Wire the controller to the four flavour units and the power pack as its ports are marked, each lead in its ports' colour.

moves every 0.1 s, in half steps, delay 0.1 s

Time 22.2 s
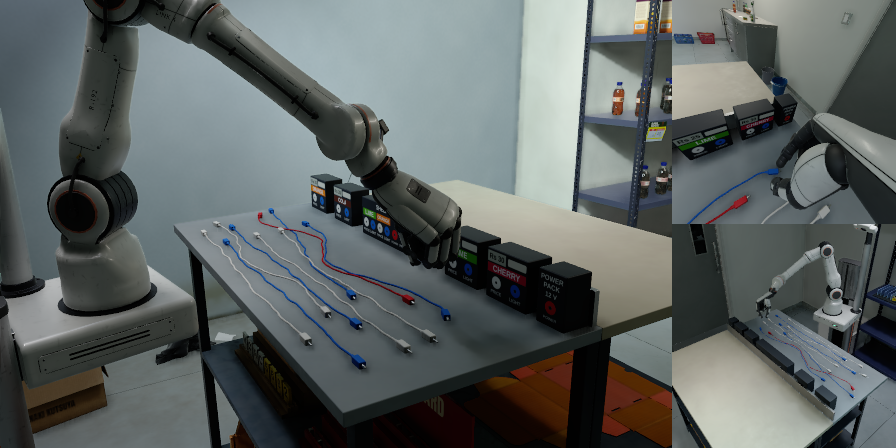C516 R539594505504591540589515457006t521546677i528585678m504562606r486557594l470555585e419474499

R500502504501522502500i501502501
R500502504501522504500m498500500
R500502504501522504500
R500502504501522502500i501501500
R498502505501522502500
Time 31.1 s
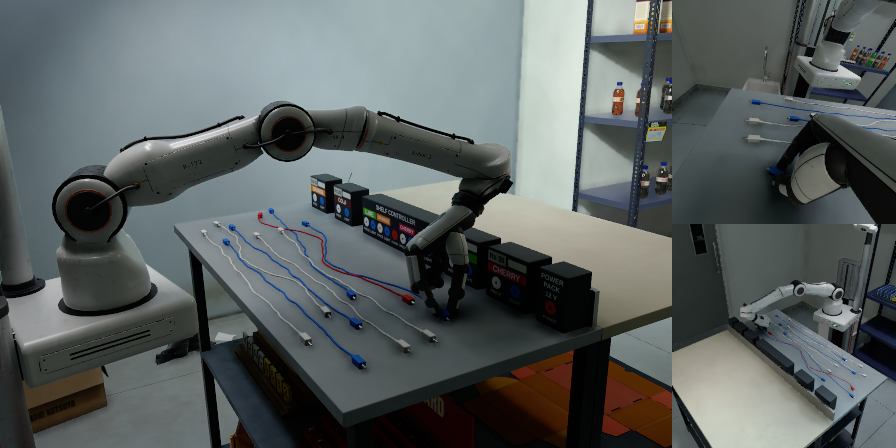C516 R548619509508593463401504488000t521552676i523581678m509562600r486557589l470556581e477534520

R499480498500498500500m500500496r500501496l501501497
R501470497500494500500t502508498i501491498m500500496r500501496l500501497
R501468497500486500500t502505499i501495499m500500496r500501496l500500497
R502472499499478498500m500500496l500501497
R499476498499470498500t502507498m500501497r499502498
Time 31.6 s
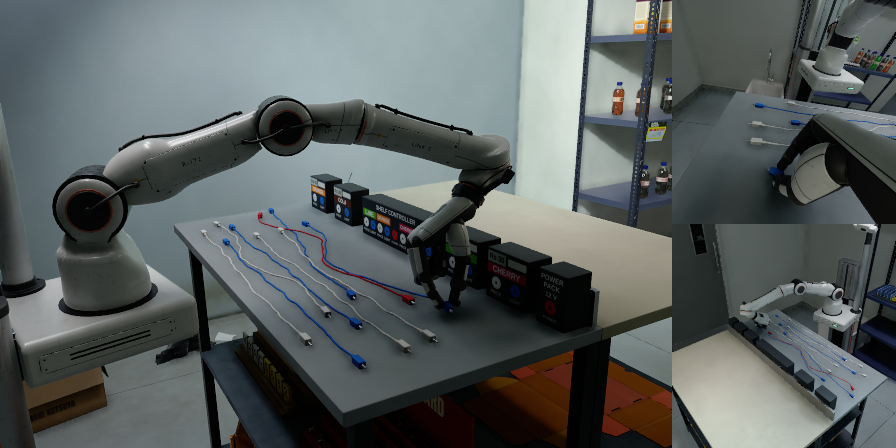C516 R549613509511593464402504481000t521551677i523581678m509562594r486558583l470558575e475528520

R501478497498464501500t501508498i500494498l500501499
R503480497498464501500t502510497i501492497m500501498r499502498l500501499
R505482496500464500500i501491497m500501498
R504484494500464500500t502512497i502490497m500501498r500501498l500500499
R505486496500462500500t502513496i502489496m500500498l500500499
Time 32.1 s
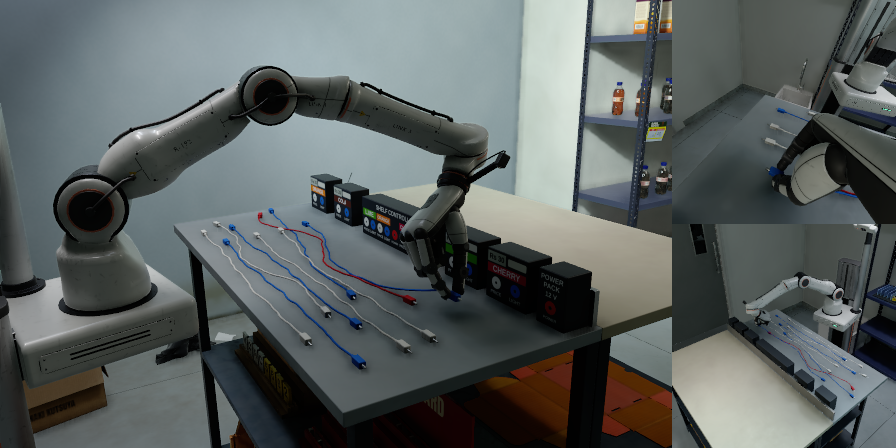C516 R551608508522593470414504449000t521551677i523581678m509564591r486560581l469559573e467514522

R507488495499462498500i502488496
R509488495497464499500r500501499
R508488493498464501500
R510490492500464500500
R510492492499464498500
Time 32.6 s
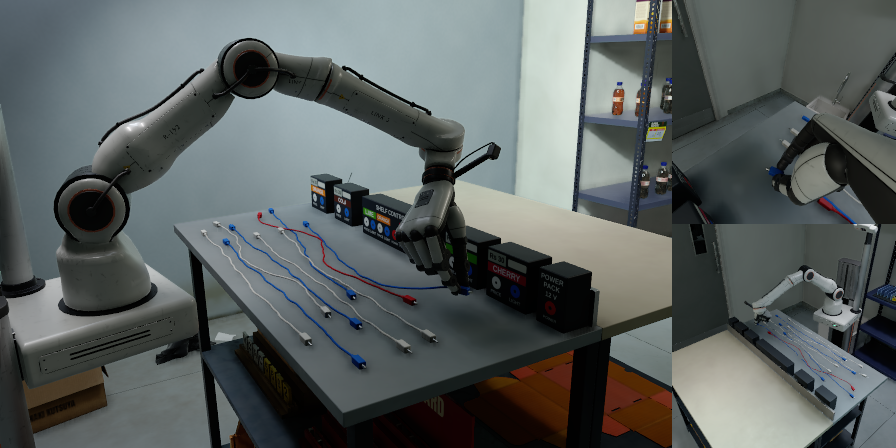C516 R554606507531593479435504424000t521552676i523581678m509564589r486561580l469559573e461505522

R511492494499462498500
R511494494500462500500
R511494494500464500500
R512496493499462498500
R512498493499464498500
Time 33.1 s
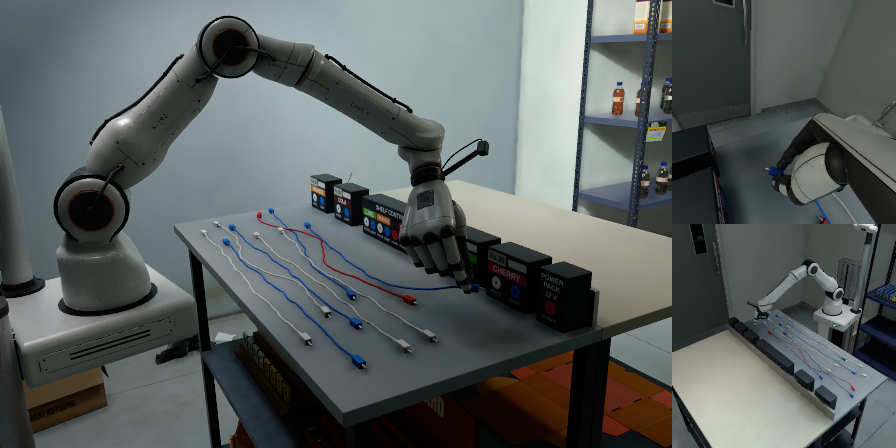C516 R558605506537593493469504405000t521552676i523581678m509564589r486561580l469559573e452495518

R512500493500464500500
R513500495500464500500
R513500495499464498500
R515502494499464498500
R515504494499462498500
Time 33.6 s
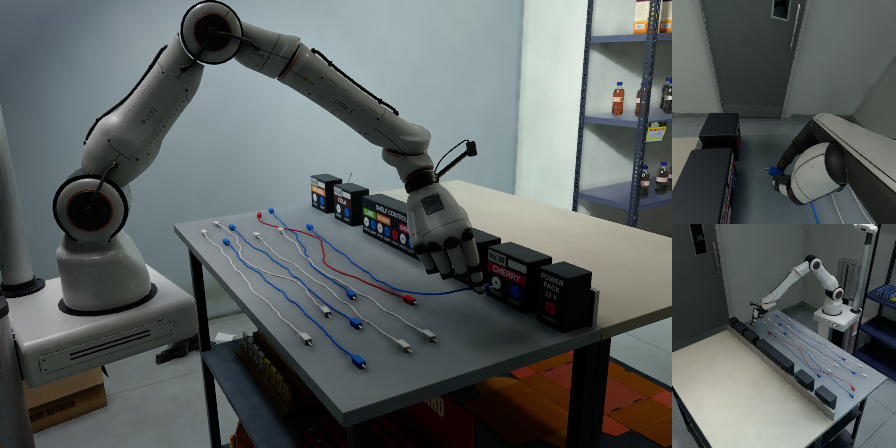C516 R562606505537593506504504400000t521552676i523581678m509564589r486561580l469559573e448490514

R516506496499464498500
R514508497500466500500
R515508499500472500500
R515510499501480497500
R514514503501488497500
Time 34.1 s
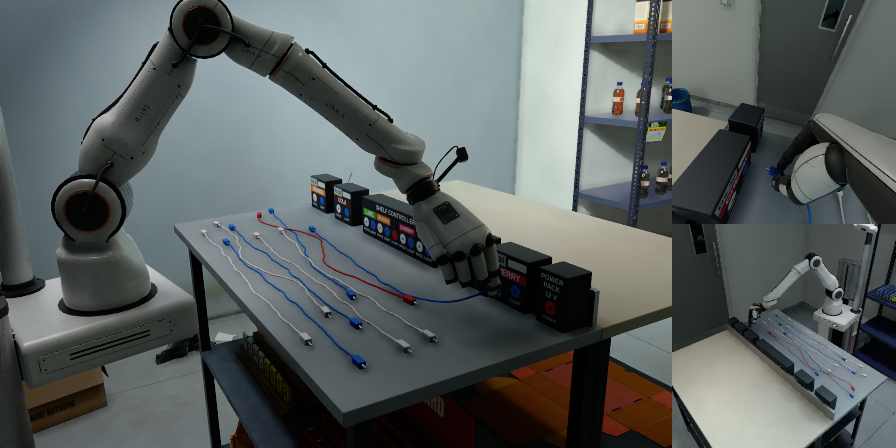C516 R567609505533593517535504406000t521552676i523581678m509564589r486561580l469559573e447489510

R513514506
R510508503t502511497i501490497
Rt502507498i500494498
Rt502506498i500495498m500500501r500500501
Rm500500502r500499501l501499501
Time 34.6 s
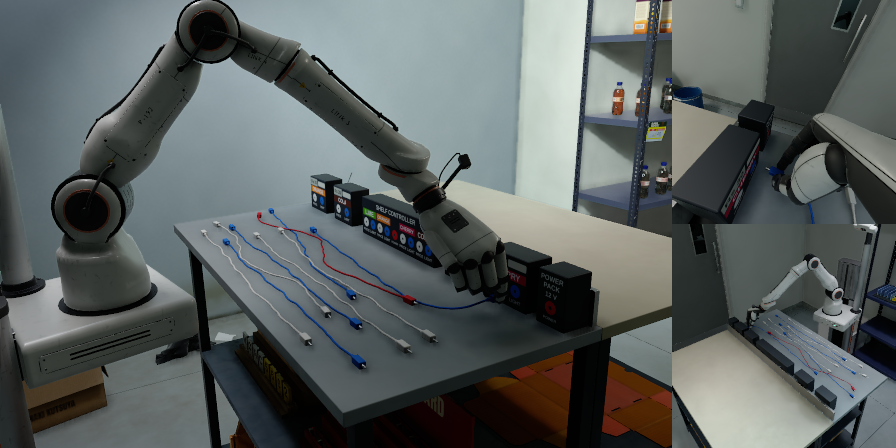C516 R569611506533593518538505408000t521552677i522582678m509564589r486561580l469559573e449490510

Rr500499502l501499502
Rm500499502
hold
hold
hold
R506496504500492500500
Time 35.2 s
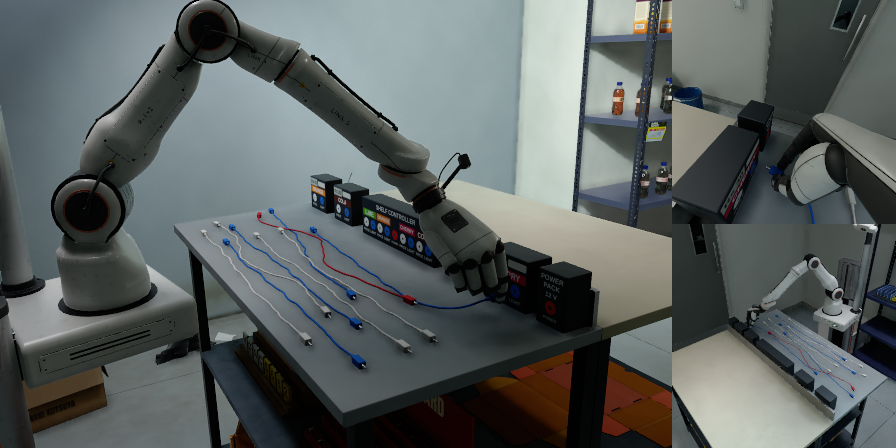C516 R569611506533593518538505408000t522552676i522582678m509563592r486560582l469558574e449490510

R512494508500484500500
R514494510500482500500
R514494510500482500500
R512494508
R508496505499496498500t500505499
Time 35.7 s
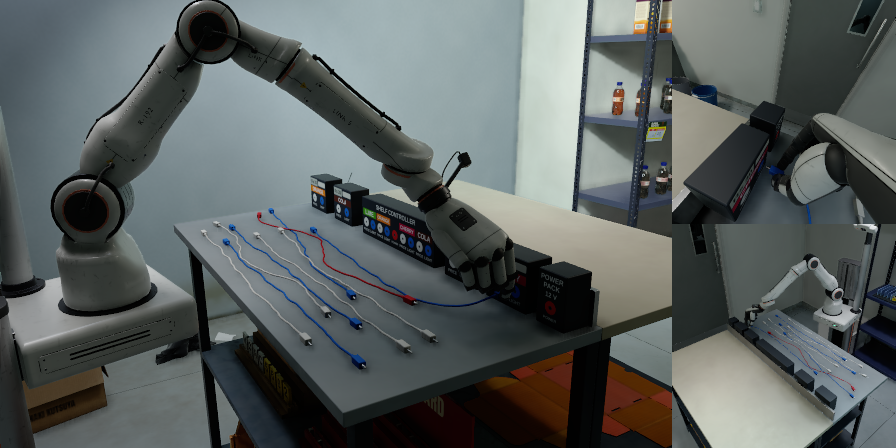C516 R573611509530593522550505414000t522552676i522582678m509563592r486560582l469558574e450491509

R506498504
R504498505
R503498503t500506498i501494499
R503498501
R503496501t501507498i501492498
